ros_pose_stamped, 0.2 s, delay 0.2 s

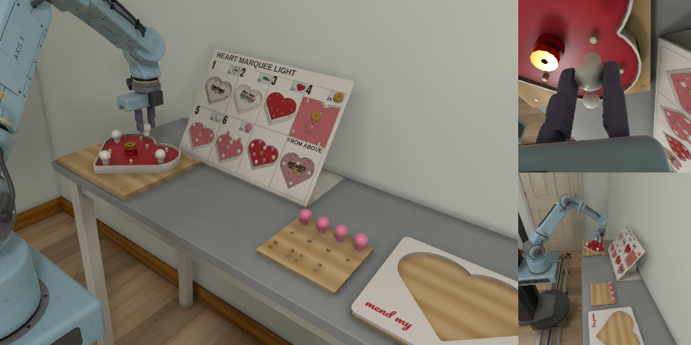R 580 242 895, 0 -2 -100, 100 -3 0, 24. Base. Camera -73 -570 1303, 73 50 -47, 60 -80 6
pose: {position: {x: 0.5800, y: 0.2420, z: 0.8951}, orientation: {x: 0.717, y: 0.697, z: -0.006, w: 0.006}}
gripper: {position: 0.0239}
base: {forward: 0.0000, left: 0.0000, turn_left: 0.000}

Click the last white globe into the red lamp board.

pose: {position: {x: 0.5801, y: 0.2442, z: 0.8920}, orientation: {x: 0.717, y: 0.697, z: -0.004, w: 0.005}}
gripper: {position: 0.0000}
